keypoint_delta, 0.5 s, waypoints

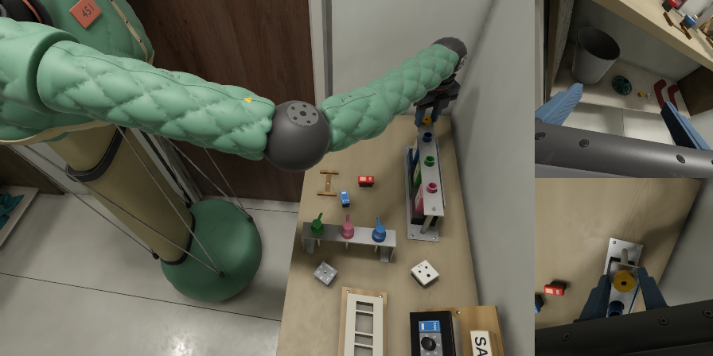R 337 747 694, -1 100 -1, 96 1 27, 38. L -174 938 831, 75 44 -50, -38 -33 -86, 110. Base. Camera 1693, -14 80 58, 99 17 0

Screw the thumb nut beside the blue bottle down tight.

R500502499524501471480500534 L500500500500500500500500500 B500500500
